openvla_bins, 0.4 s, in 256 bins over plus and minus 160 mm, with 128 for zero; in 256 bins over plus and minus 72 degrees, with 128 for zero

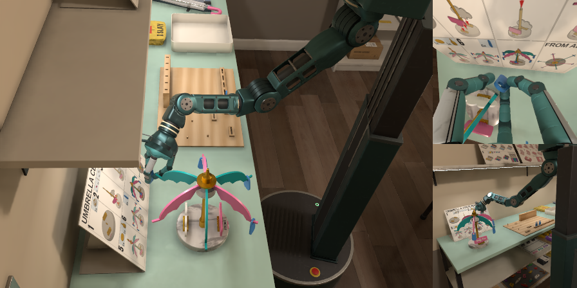R -198 95 1305, -32 79 52, 32 -42 85, 17, tips 0 -29 152, 11 7 154, -7 4 152. Base. Camera 1183, 7 -69 -72

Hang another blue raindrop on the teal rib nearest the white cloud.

136 132 129 129 122 129 4 128 128 128 128 128 128 128 128 128 128 128 128
